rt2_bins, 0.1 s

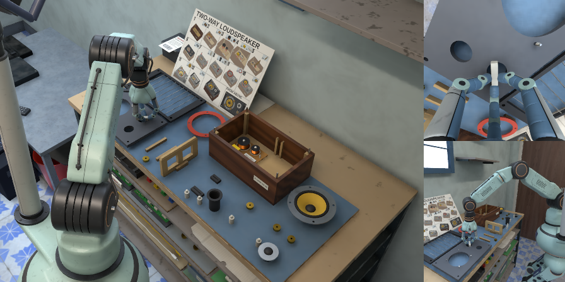R 431 420 51, 1 0 -100, 98 20 1, 13, tips 0 -13 147, 13 7 147, -13 8 147. Base. Camera -233 -644 1115, 49 52 -70, 73 -68 0

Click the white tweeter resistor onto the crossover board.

0 128 128 128 128 128 128 255 128 130 126 125 127 126 131 127 126 128 128 128
